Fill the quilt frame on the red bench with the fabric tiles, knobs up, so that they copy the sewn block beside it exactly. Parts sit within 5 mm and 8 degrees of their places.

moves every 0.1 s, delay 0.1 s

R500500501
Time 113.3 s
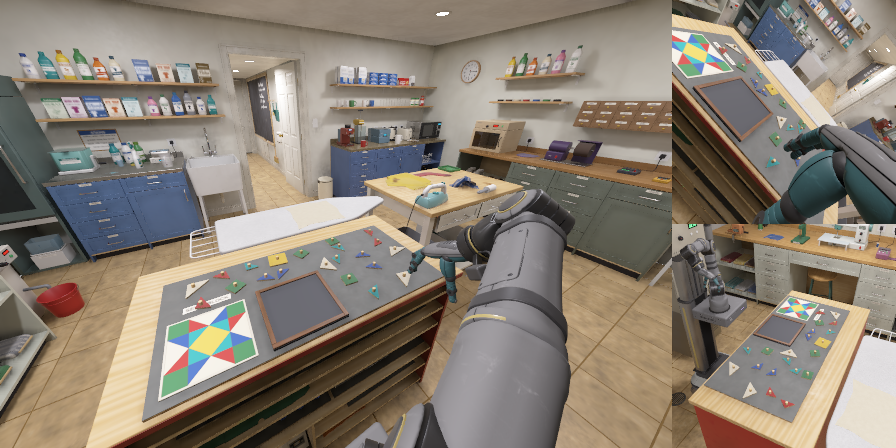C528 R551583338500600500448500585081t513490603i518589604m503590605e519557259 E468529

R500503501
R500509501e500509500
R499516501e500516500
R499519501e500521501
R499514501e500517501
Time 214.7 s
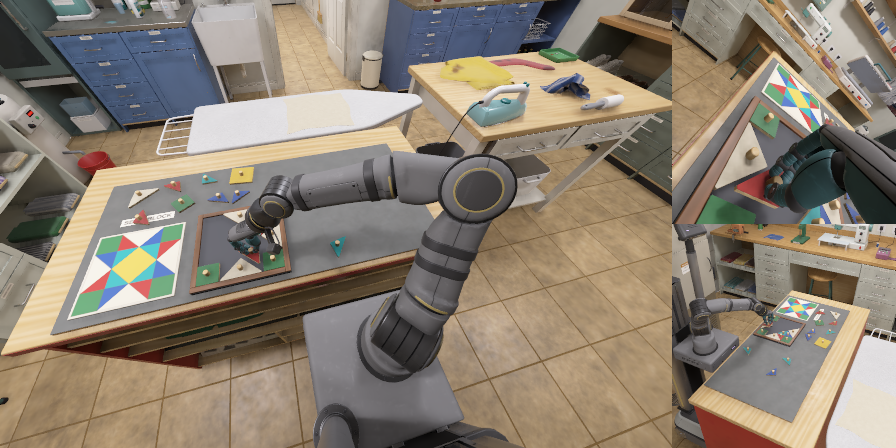C554 R447626320498600500400498501008t512528605i518548606m503549605e548558310 E486554

hold
R500506501499501499500
R500512502498503498500
R500517502
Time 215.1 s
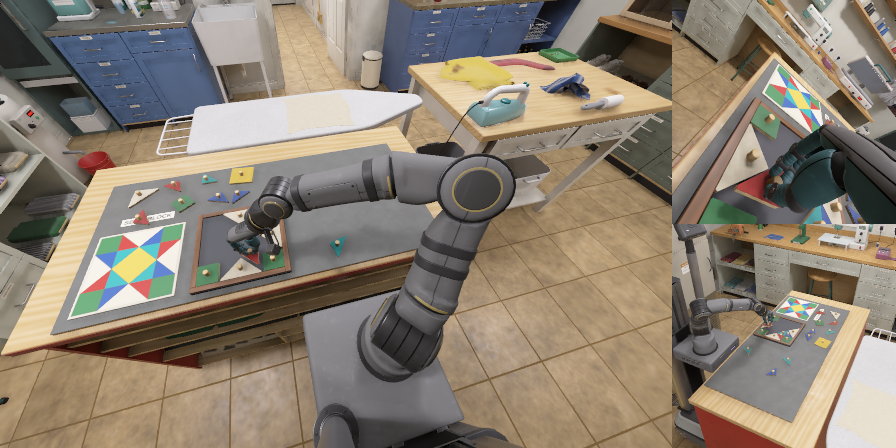C554 R446627320498600499400498502008t512528605i518548606m503549605e548558310 E486554

R501517501
R502514499
R504510497
R504506497
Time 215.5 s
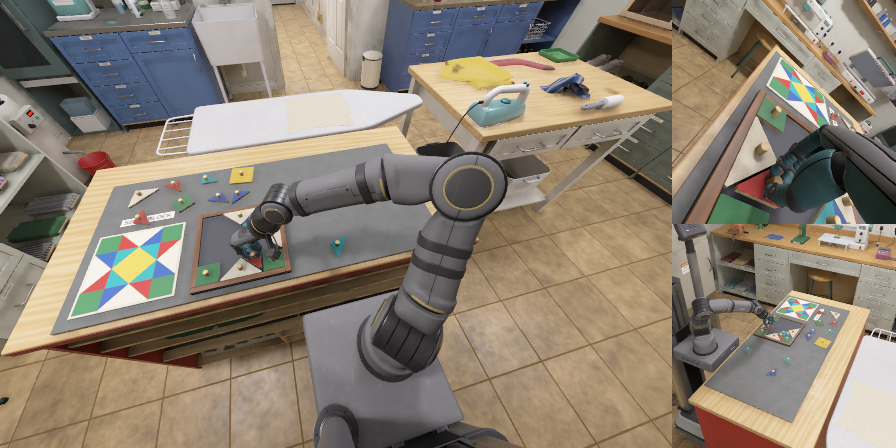C554 R447632320499600498400499504008t512528605i518548606m503549605e546558310 E486554

R503503497t501503499
Rt500501500i500499500
Rt500499500i500501500m500501500
R501500500t500498500i500501500m500502500
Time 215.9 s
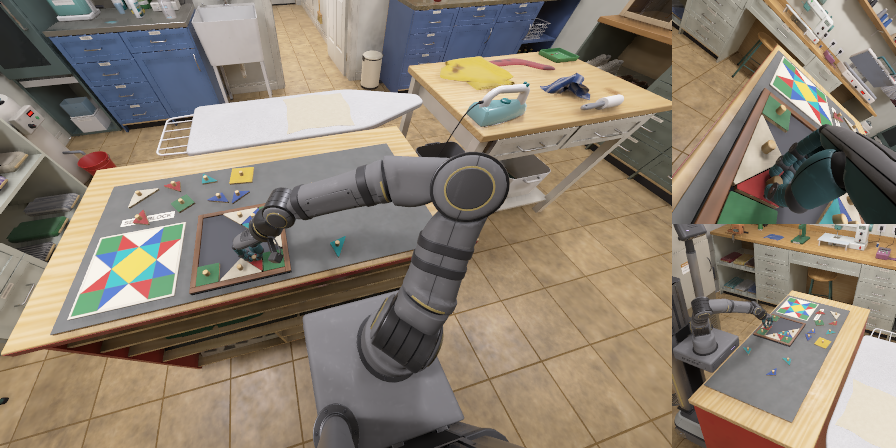C554 R447633319499600498400499504008t512528605i518548606m503549605e546558310 E486554

Rt500498500i500502500m500503500
Rt500497500i500503500m500503500
Rt500494500i500509499m500506500
Rt501496500i500507499
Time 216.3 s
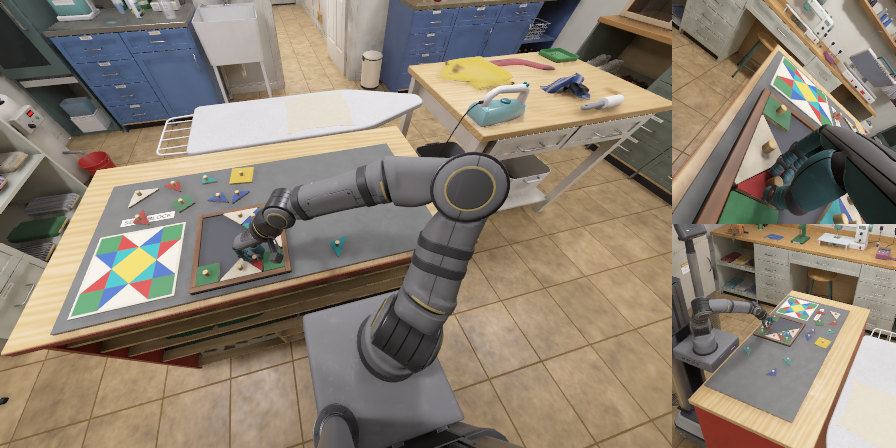C554 R448633319499600498400499504014t512525605i518551606m503552605e546557310 E486554

Rt501498500m500503500
Ri500501500
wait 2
R500492501e503502502
R499484501e505502501
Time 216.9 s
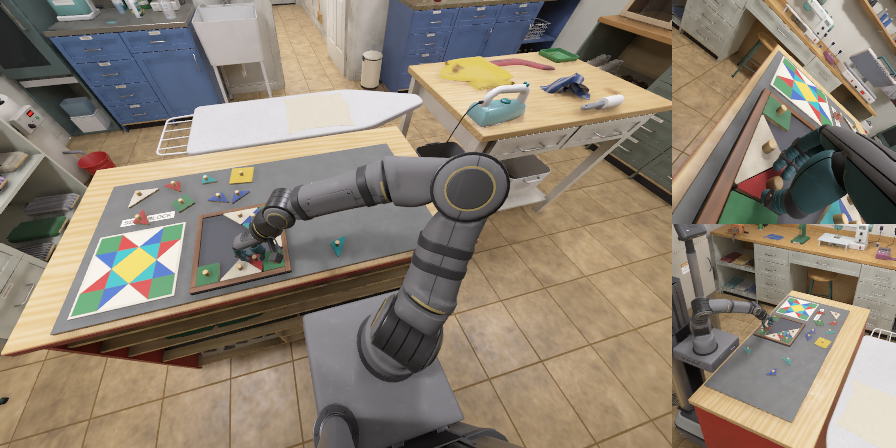C554 R448633319499600498400499504022t513522605i518556605m503556605e546558310 E486554

R500479501
R500479500
R501485500
hold
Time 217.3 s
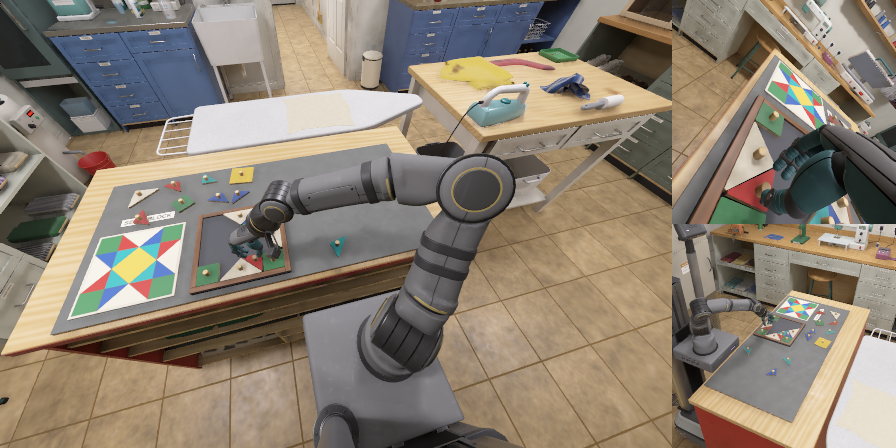C554 R447628319499600498400499504022t513522605i518556605m503556605e548558310 E486554

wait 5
R500500501
hold
hold
R501500501
hold
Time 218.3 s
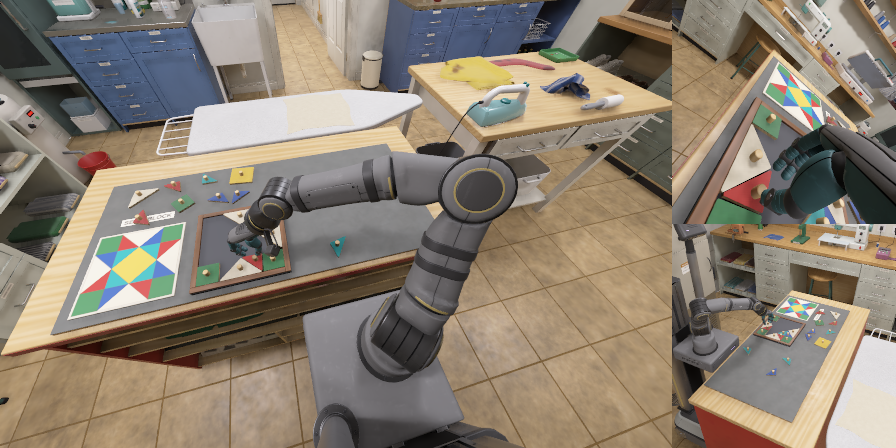C554 R447626319499600498400499504022t513522605i518556605m503556605e548558309 E486554

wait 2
R505499505500502499500
R511499511500505500500
R520498521500509500500
R528498531500513500500
R537497541500516500500
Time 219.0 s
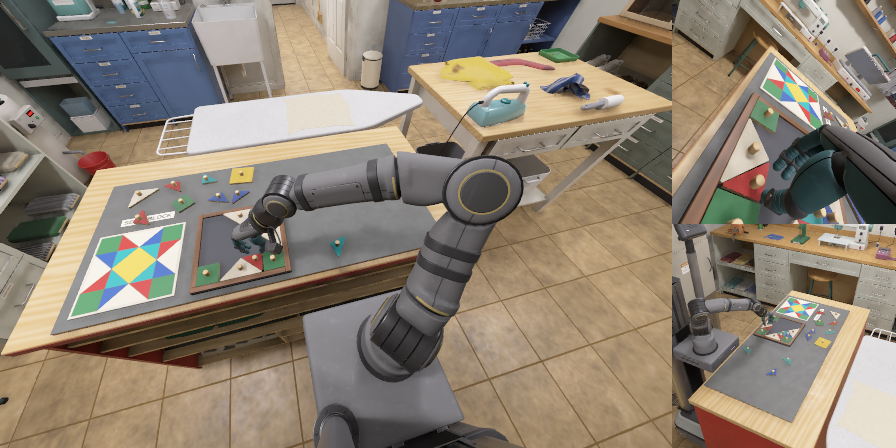C554 R450626322499600498400500508022t513522605i518556605m503556605e551558308 E486554

R544498548501519500500
R548498552501521500500
R550498553501523500500
R550498554501523500500
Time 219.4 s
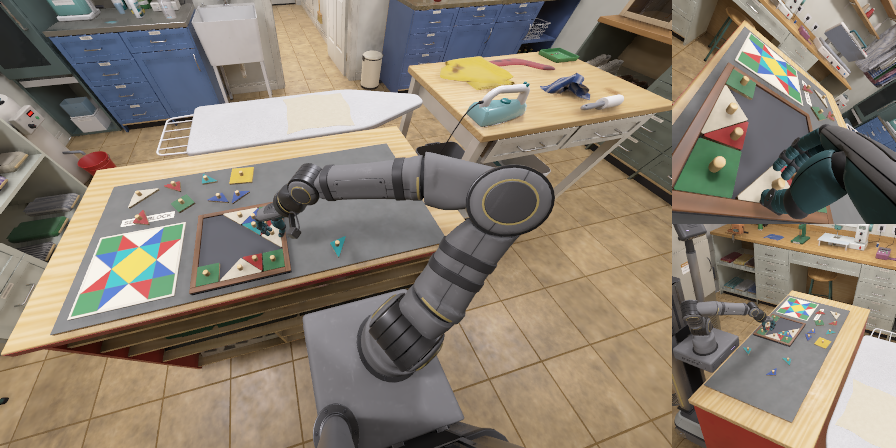C554 R462626335499600499404499526022t513522605i518556605m503556605e559558303 E486554

R551499554501523500500
R551500554501523500500
R551501554501523499500
R550502555501523499500
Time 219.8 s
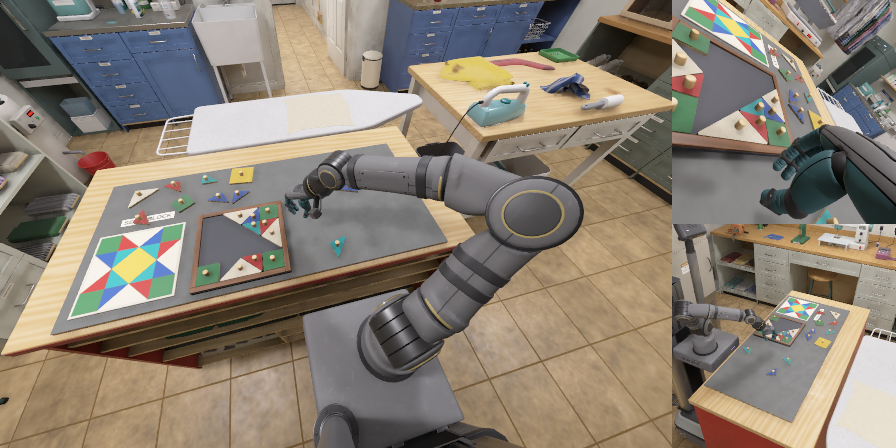C554 R477625352498600500413499549022t513522605i518556605m503556605e564558298 E486554

R550503555501522500500
R550504555501522500500
R550505554501522500500
R547505551501522500500e496502508
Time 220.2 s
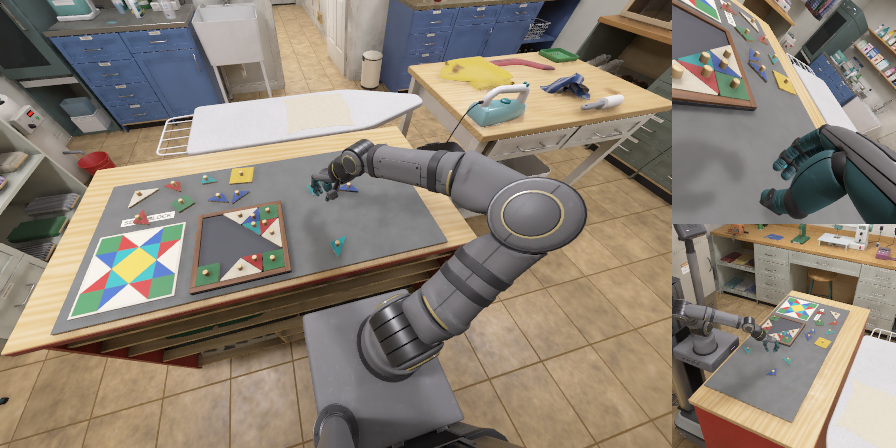C554 R492626369498600501427498569022t513522605i518556605m503556605e564558297 E486554

R543504546501520500500
R536504538501516500500
R528503530501512499500
R517502519501508499500
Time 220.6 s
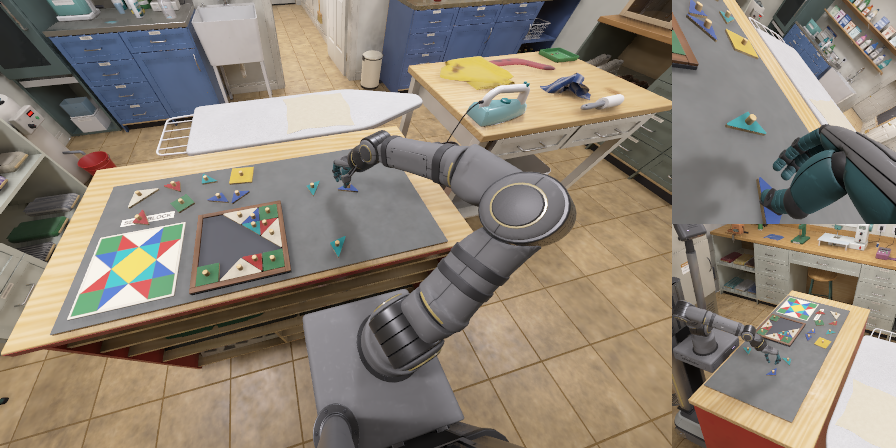C554 R506627384498600501444498583022t513522605i518556605m503556605e563559300 E486554

hold
hold
hold
hold
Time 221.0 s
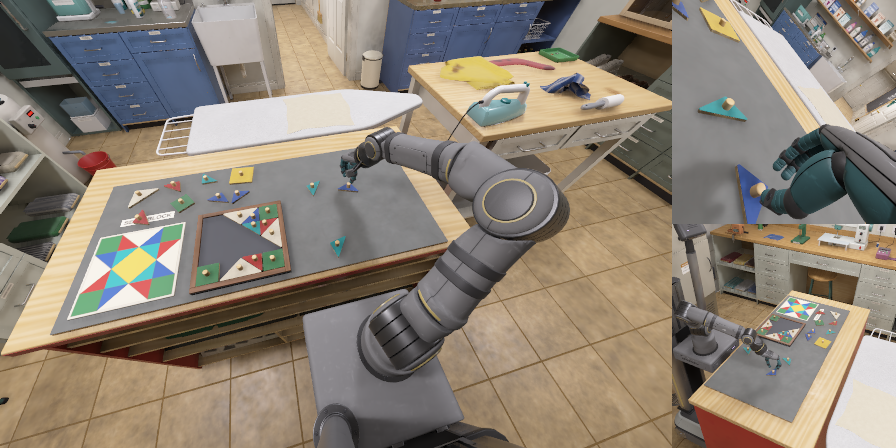C554 R510628389499600502450498587022t513522605i518556605m503556605e562559301 E486554

hold
R500506501
R500513501
R500518501
R500519500t500502500i500498500m500498500
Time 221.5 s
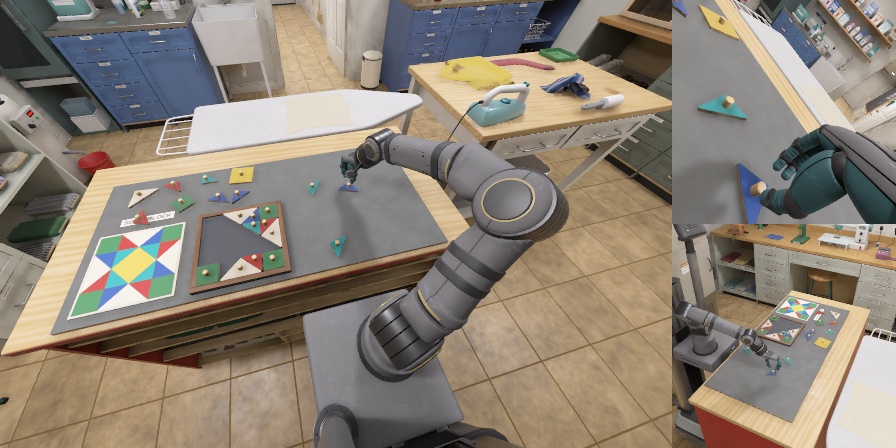C554 R510629389499600502450497587022t513522605i518556605m503556605e562559302 E486554

R500516500t500503500m500499500
R500512500t500502500m500498500
Rm500499500
hold
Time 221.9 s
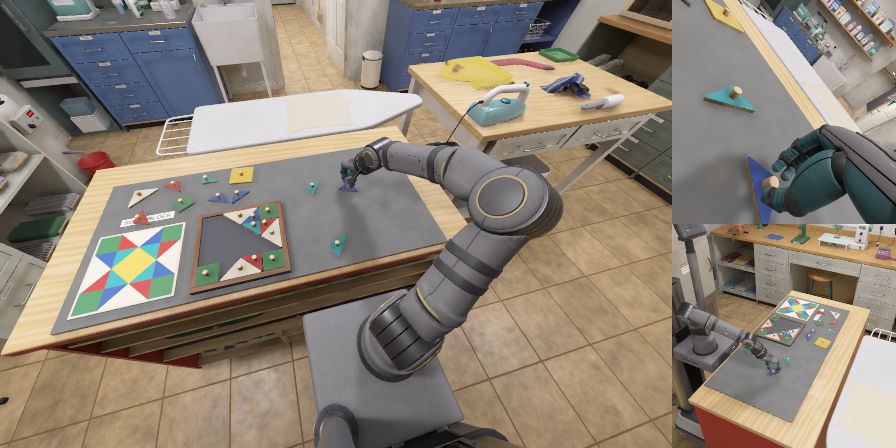C554 R510635389499600502450497587018t513524605i518555605m503555605e561560303 E486554

hold
Rt500503500i500497500m500497500
Rt500505500i500495500m500495500
Rt500506500i500495500m500495500
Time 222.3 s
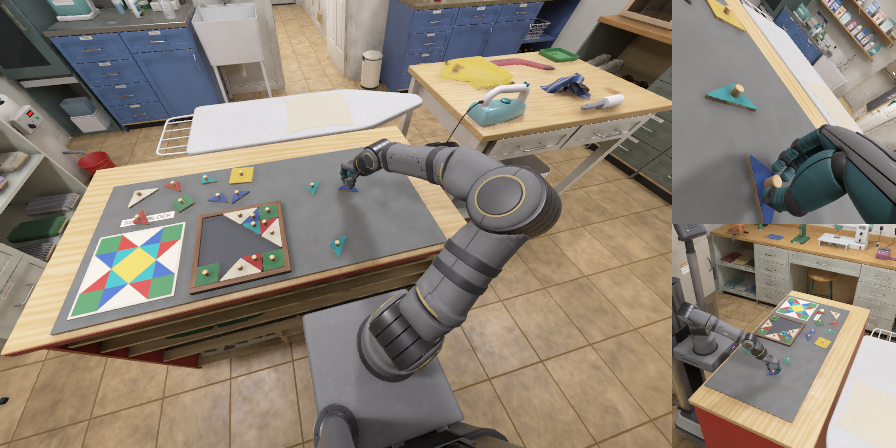C554 R510635389499600502450498587016t513525605i518554605m503554605e561560303 E486554

Rt500505500i500494500m500495500
Ri500494500m500495500
Rt500500499i500499500m500495500
Rt500504499i499497499m500500499
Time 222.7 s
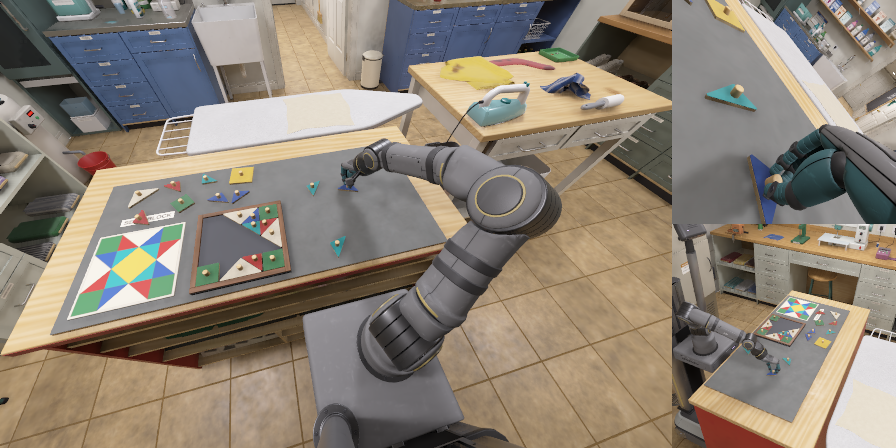C554 R510635389499600502450497587007t513529605i518549606m503548606e561560303 E486554

hold
R500498500
R500491500
R499482499
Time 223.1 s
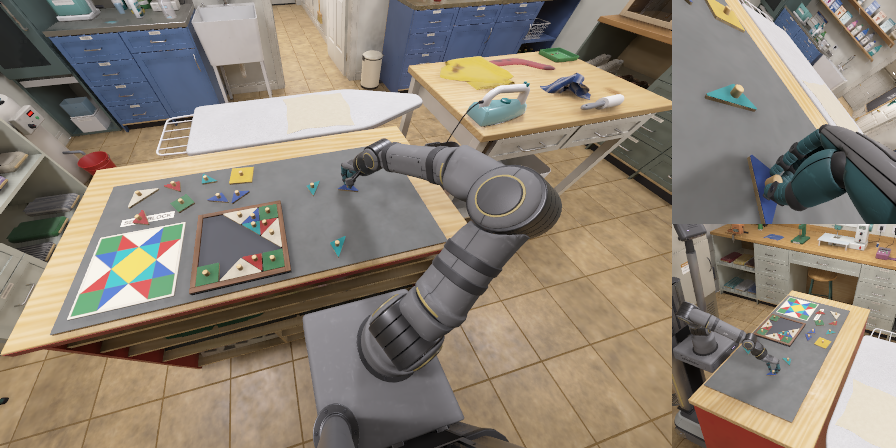C554 R510635389499600502450498587007t513529605i518549606m503548605e561560303 E486554

R495474496500498500500
R489472490500495500500
R479478481500491500500
R469485472500487500500
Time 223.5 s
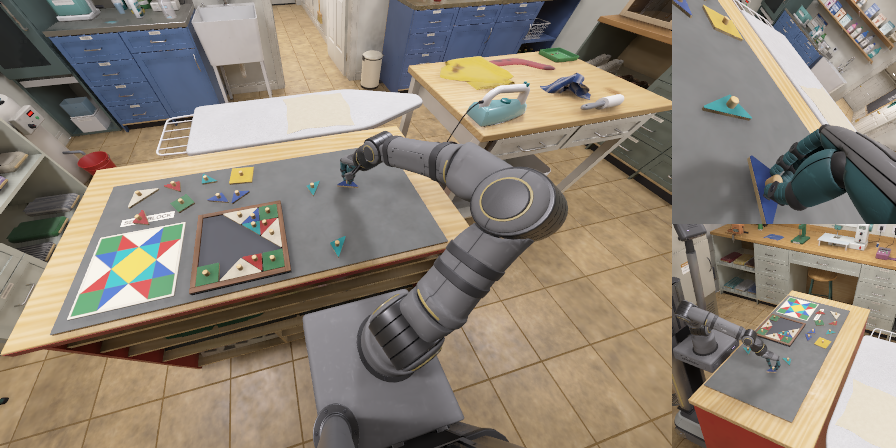C554 R509629388499600503449497586007t512529605i517549606m503548605e561559301 E486554

R458491463500483500500e504499494
R450495457499480500500e504500497
R446497453499477500500
R444498451499477500500
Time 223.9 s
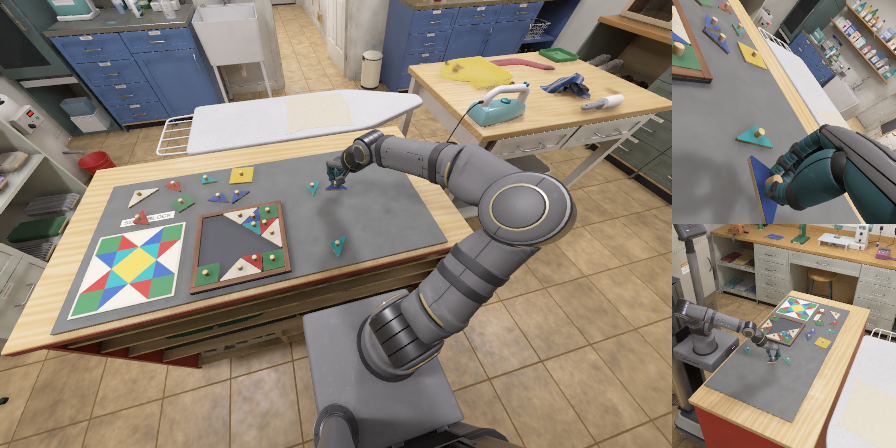C554 R498625378499600502436497577007t512529605i517549606m503548605e562557298 E486554

R443498450500476501500
R443499450500477501500
R443499450500476501500
R443500450499476500500
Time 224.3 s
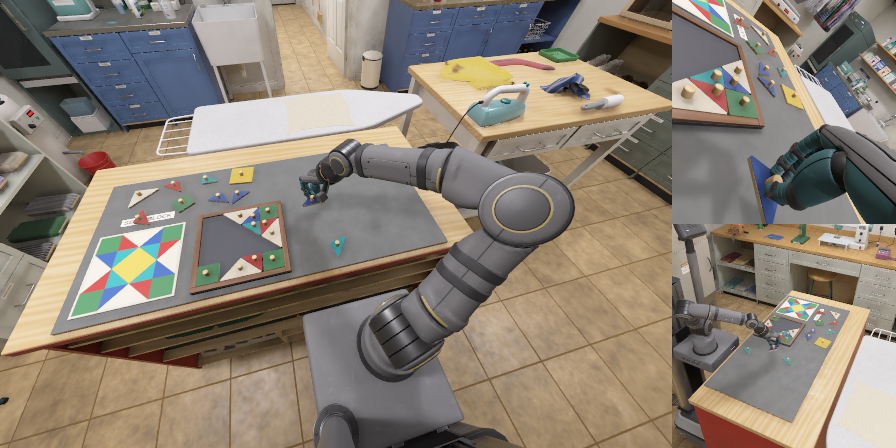C554 R480625363498600502419497558007t512529605i517549606m503548605e561558299 E486554

R443500450499476500500
R443501449499477500500
R444501449500477501500
R444502449500477501500
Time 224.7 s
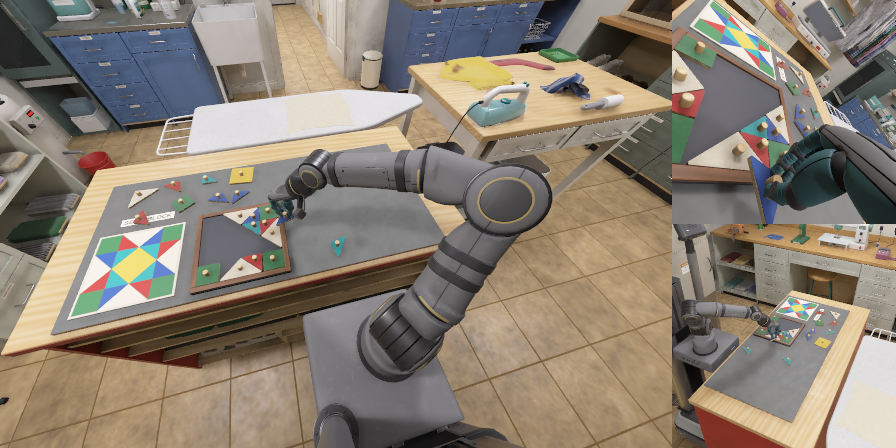C554 R462625347498600501407498536007t512529605i517549606m503548605e556558305 E486554

R444502450500476501500
R444502451499477500500
R446502454499478500500e461510525
R451502457500480500500e461511522
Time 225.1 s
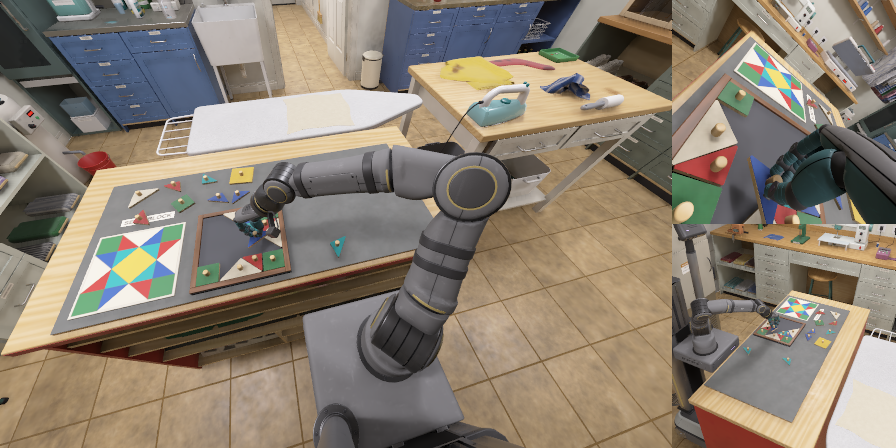C554 R445625331498600500401498511007t512529605i517549606m503548605e546559311 E486554

R460502464500483501500
R469501472500487501500
R481501483
R491500492500496500500
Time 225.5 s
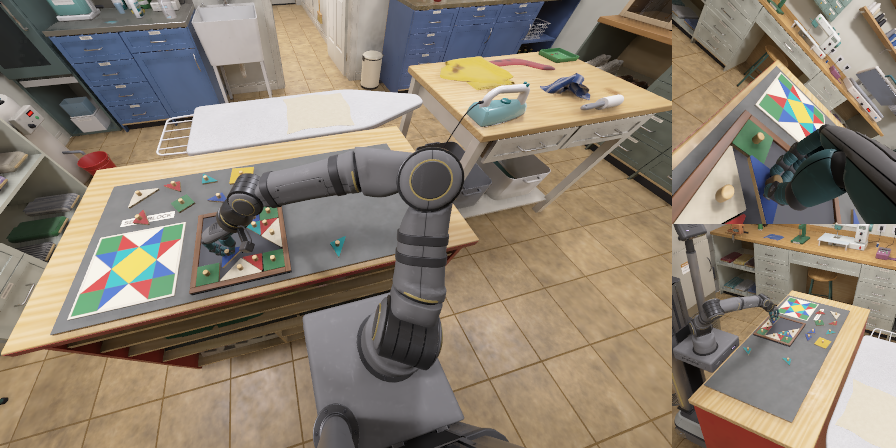C554 R431626318498600500400498491007t512529605i517549606m503548605e535562317 E486554

hold
hold
hold
R501506500498500498500
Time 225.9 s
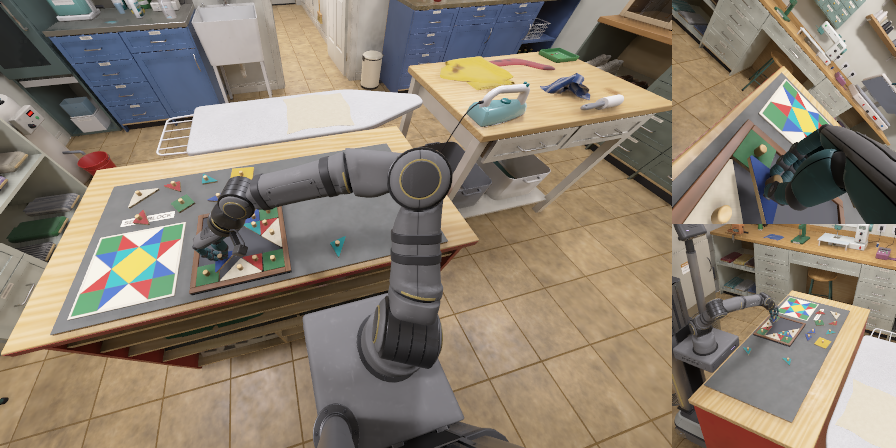C554 R429626316498600500401498488007t512529605i517549606m503548605e532563318 E486554

R501513500496500497500
R501518501496500497500
R501518501497500498500
R500514498
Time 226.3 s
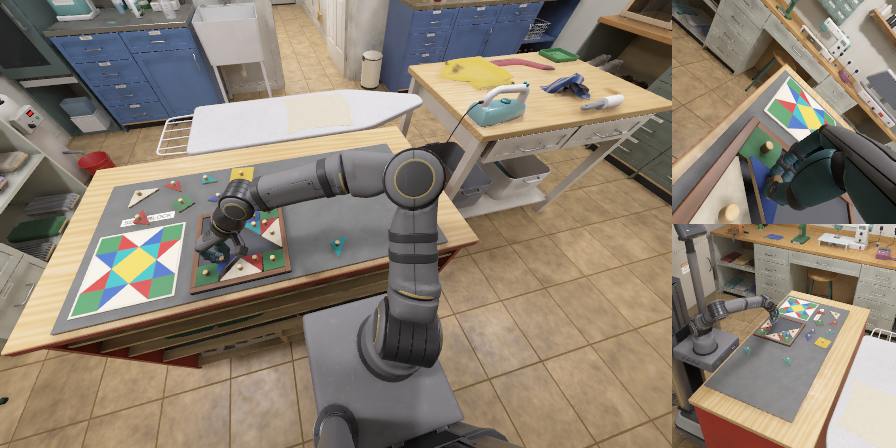C554 R429630316501600497401500488007t512529605i517549606m503548605e531564319 E486554

R500509495
R500505495
R501503496t500503499i500498499
Rt500501500i500499500
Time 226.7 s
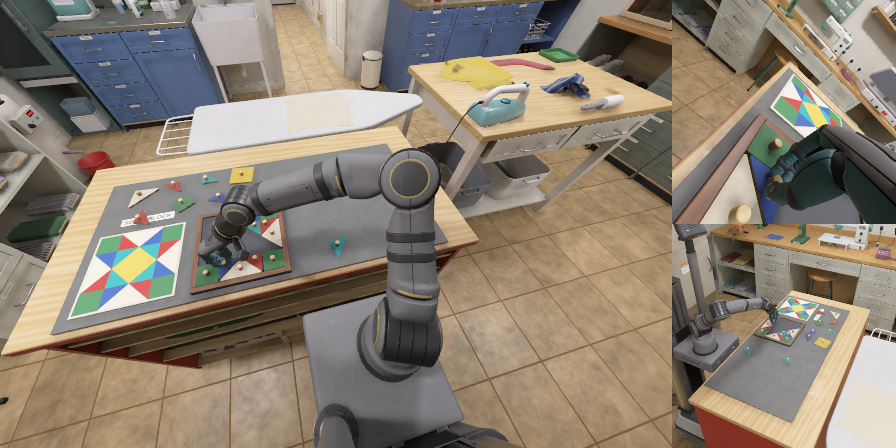C554 R429633315501600496401501488007t512529605i517549606m503548605e530565320 E486554

Rt500499500i500501500m500501500
Rt500499500i500501500m500502500
Rt500498500i500502500m500503500
Rt500497500i500503500m500503500
R500499500t500495500i500507500m500506500
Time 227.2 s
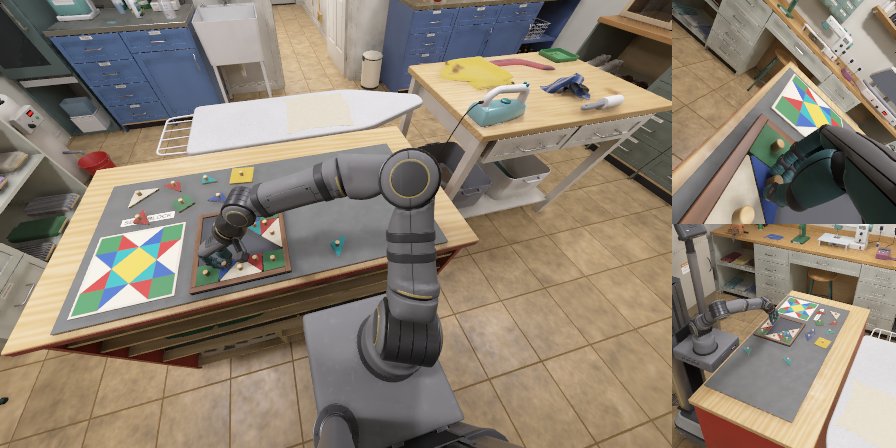C554 R429634314501600496401501488010t512527605i518550606m503550605e530564320 E486554

Rt500495499i500506499
Ri500504499
Rt501499499i500501499
hold
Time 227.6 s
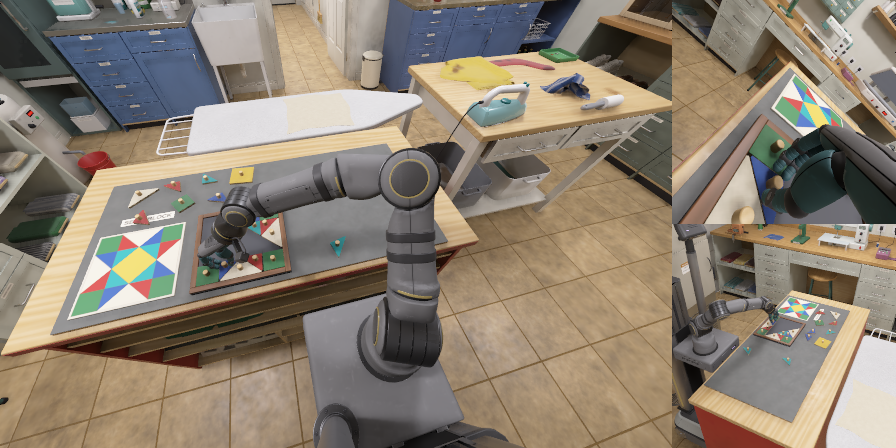C554 R429633314501600496401501488021t512522605i518556605m503556605e529564320 E486554

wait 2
R500493500
R500487501
R501483507500501500500
R504483515500503500500
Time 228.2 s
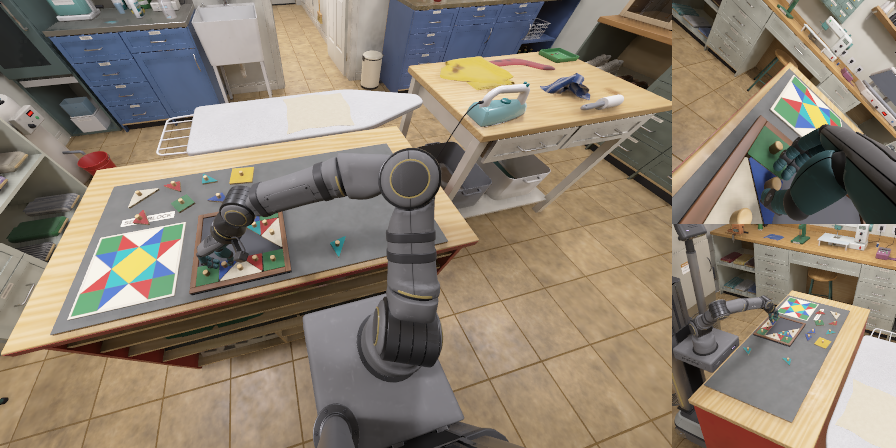C554 R429632314501600496401501488021t513523604i518556605m503556605e530564319 E486554

R508486529500505500500
R513489541501508500500
R517492555501511500500
R520494565501513500500
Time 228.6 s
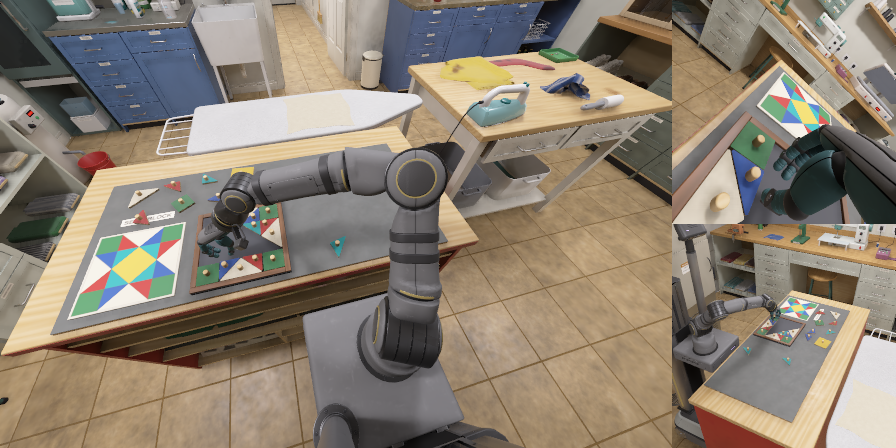C554 R430627321501600496400501492021t513523604i518556605m503556605e532564320 E486554

R521495571501514501500
R521495574501514501500e511513510
R522496575501514501500e508514511
R522497575502514500500e505515512
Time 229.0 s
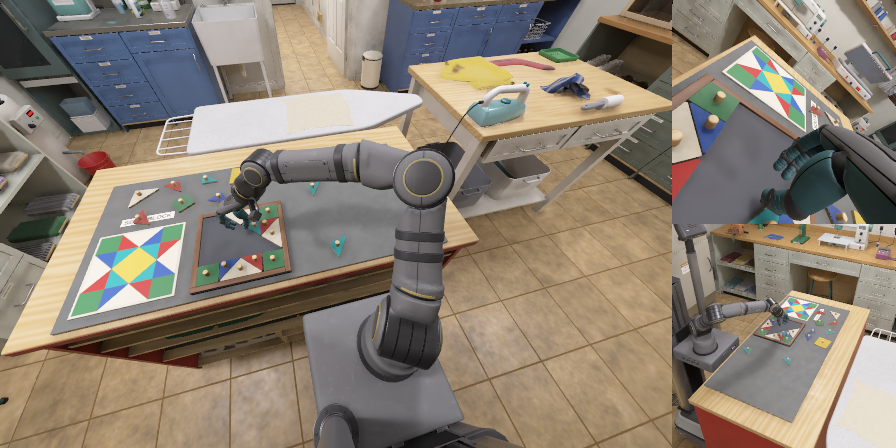C554 R436626341500600497400500506021t513523604i518556605m503556605e536566321 E486554

R522498575502515500500
R522499574502515500500
R522499574501515501500
R522500574501515501500
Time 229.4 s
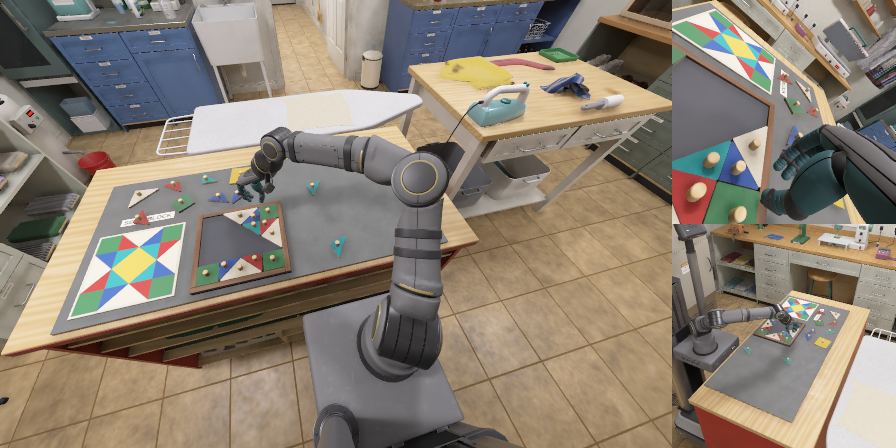C554 R442625365499600498402499522021t513523604i518556605m503556605e537571325 E486554

R522501574501514501500
R522502573502514500500
R521503569502514500500
R519502563502513500500
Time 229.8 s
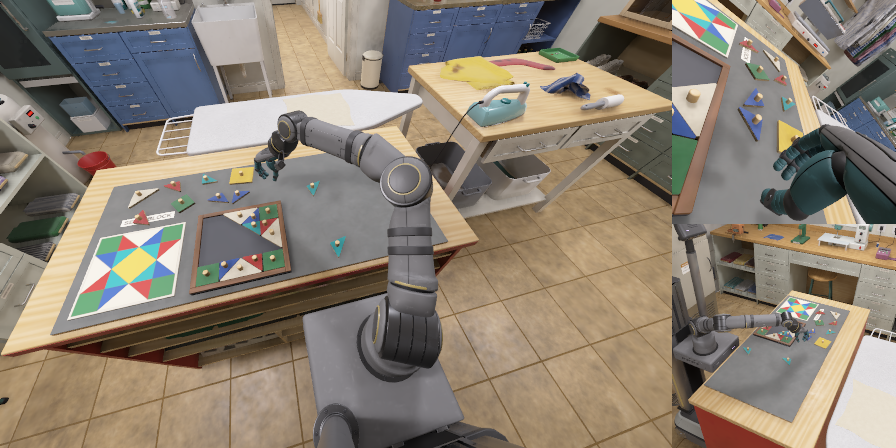C554 R448625388498600499407499536021t513522604i518556605m503556605e533578330 E486554

R515502552502511500500
R512502541501508500500
R508501525501505500500
hold
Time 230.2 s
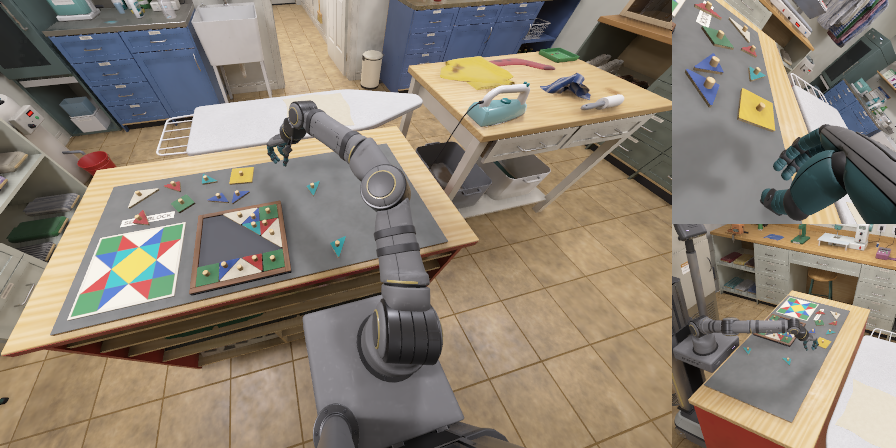C554 R453626406498600500412498548021t513522604i518556605m503556605e525586333 E486554

hold
R501499501
hold
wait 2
B500504500
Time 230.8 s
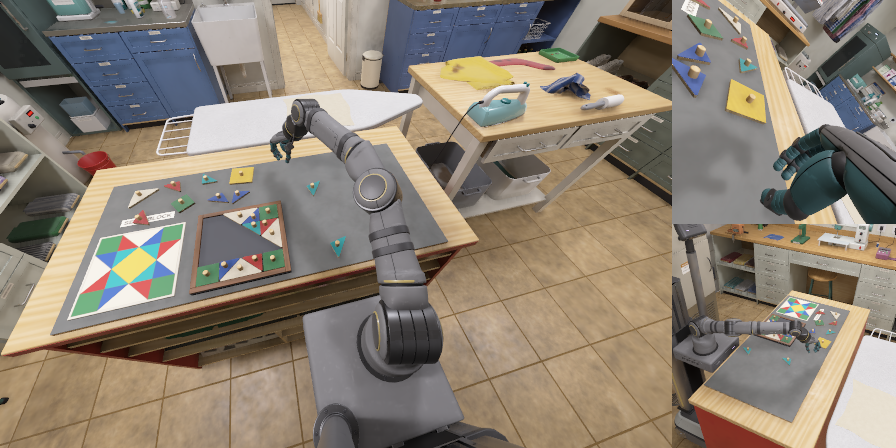C554 R454626409498600501413498549021t513522604i518556605m503556605e522588333 E486554

B500512500
B500522500
B500531500
B500540499
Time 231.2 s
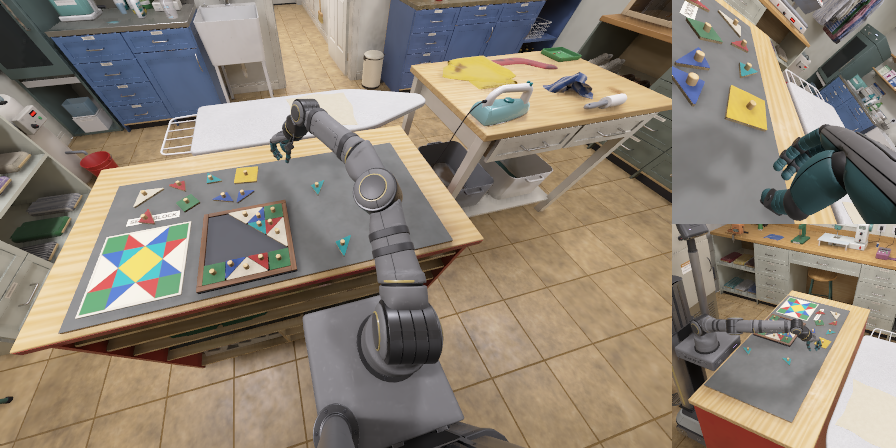C554 R457629412498600501414498551021t513522604i518556605m503556605e525591335 E486554

B500548499
B499554499
B499560499
B499566499
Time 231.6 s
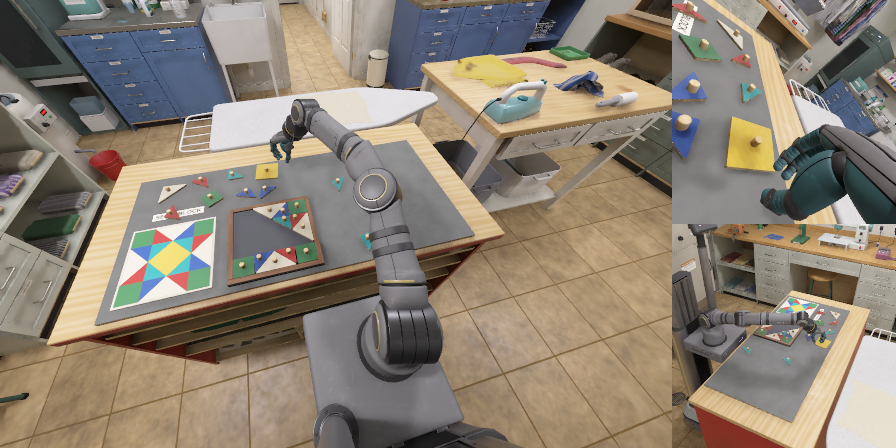C554 R447622412498600501414498551021t513522604i518556605m503556605e516583336 E486554

B500570499
R499500500 B500573499
B500575499
B499576499
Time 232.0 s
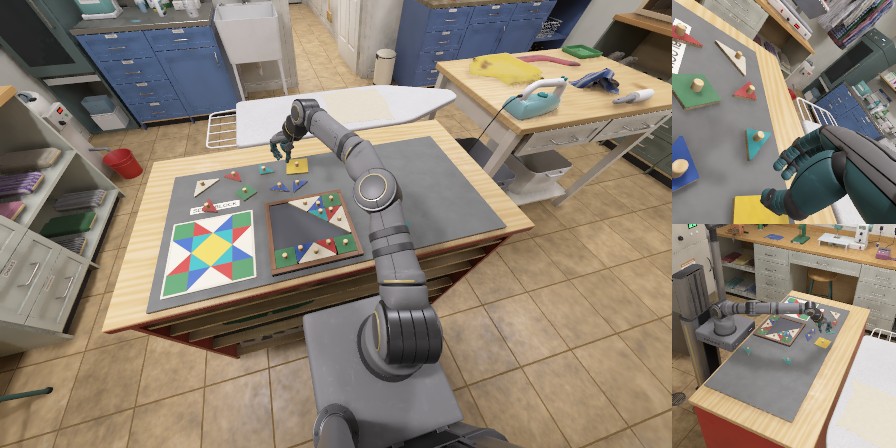C555 R449627406498600501414498550021t513522604i518556605m503556605e520589330 E486554

B499576499
B500574499
B500571499
B500567499
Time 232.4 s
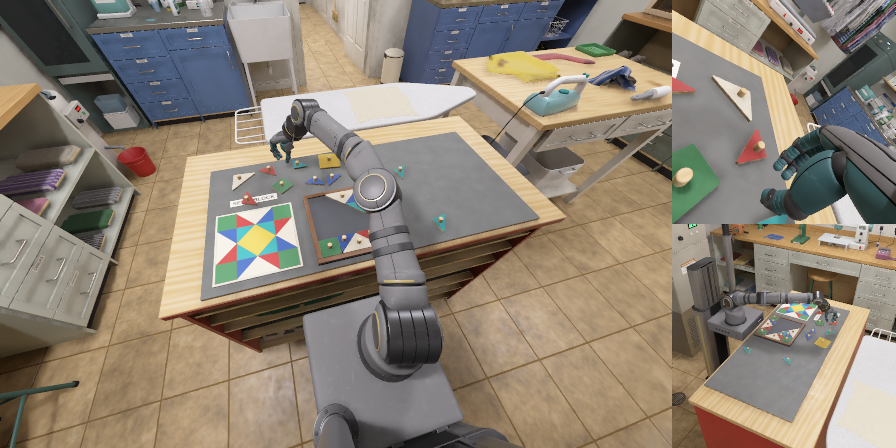C555 R455628407498600501414498550021t513522604i518556605m503556605e527589331 E486554

B499562499
B500556500
B500549500
B500542499
